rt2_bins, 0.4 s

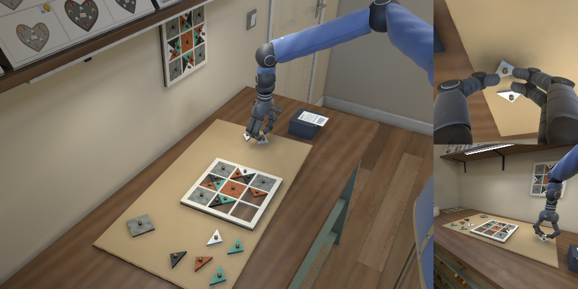R 678 -631 43, -1 0 -100, 45 89 0, 20, tips 0 -22 158, 15 20 160, -15 20 160. Base. Camera 444 764 1004, 24 -77 -58, -96 -29 -1

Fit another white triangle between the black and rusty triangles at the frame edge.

0 128 127 125 128 128 128 222 128 128 128 128 128 128 128 128 128 128 128 128
